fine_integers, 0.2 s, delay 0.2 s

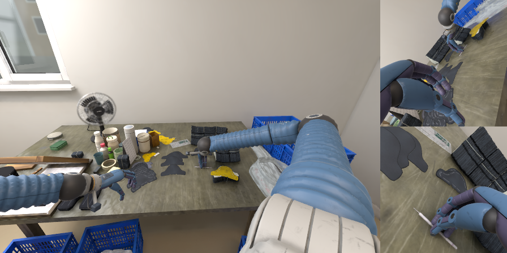R 533 -735 15, -5 3 -100, 62 -78 -6, 0, tips 15 38 144, 23 51 142, 6 51 142, -10 46 137. L 595 -269 136, 3 -34 -94, -8 94 -34, 50, tips 15 -9 144, 23 -73 142, 6 -74 142, -10 -74 138. Camera 60 -76 706, 59 -67 -45, -75 -66 1
53331,-73535,1483,-29219,-10155,583,0,1516,3773,14357,2305,5145,14177,553,5129,14176,-1025,4617,13735,59462,-26909,13593,-1349,30791,-5396,4994,1471,-853,14406,2292,-7341,14193,597,-7353,14181,-1031,-7448,13767

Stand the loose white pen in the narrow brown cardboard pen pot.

50720,-70168,1388,-27277,-14498,826,36,1531,4050,14330,2289,5046,14086,569,4991,14115,-1027,4691,13737,59479,-26914,13584,-1349,30791,-5397,5004,1471,-867,14347,2290,-7348,14190,594,-7360,14176,-1028,-7455,13762
